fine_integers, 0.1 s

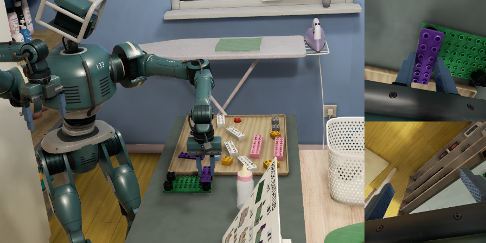R 433 -250 325, 1 0 -100, -35 94 -1, 110. L 586 204 54, 0 1 -100, -62 -78 -1, 30. Base. Camera 1961 -648 945, -80 45 -40, 52 85 -7
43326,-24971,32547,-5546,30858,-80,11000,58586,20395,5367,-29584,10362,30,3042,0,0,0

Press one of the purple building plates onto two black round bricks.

43318,-24972,32547,-5544,30859,-70,11000,58626,20278,5362,-29590,10352,-26,1900,7,-2,0
